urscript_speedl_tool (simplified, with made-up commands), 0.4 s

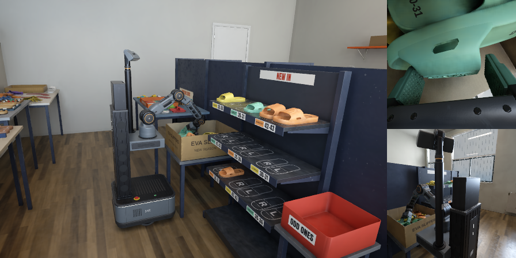R -29 678 2310, -63 69 36, -71 -32 -63, 94. Base. Camera 1375, 1 27 96, 100 -3 0

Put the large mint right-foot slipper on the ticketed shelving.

speedl(in_tool([0.002, 0.000, 0.001, 0.00, 0.00, 0.00]), a=5)
rq_move(109)
set_base([0.000, 0.000, 0.000])
